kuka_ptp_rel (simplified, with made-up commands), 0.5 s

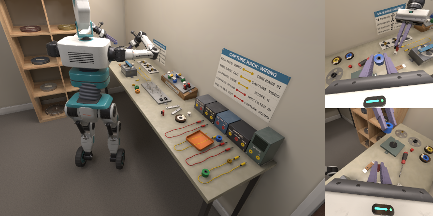R joints 75 52 -62 84 -75 68 -38, 596 -190 159, 31 64 -71, 90 -44 0, 11. L joints 80 5 -44 41 90 -72 129, 677 -61 217, 20 -80 -56, -97 -24 0, 36. Torso joints 350. Base. Camera -1322 -552 818, 82 -2 -57, 2 -100 7

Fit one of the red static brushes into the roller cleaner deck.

R: PTP_REL {A1 1.98, A2 -7.18, A3 1.22, A4 -7.21, A5 6.80, A6 12.28, A7 -15.87}
R: GRIP(0.1)
L: PTP_REL {A1 -0.05, A2 0.07, A3 0.00, A4 0.18, A5 -0.01, A6 0.01, A7 0.09}
L: GRIP(0.4)
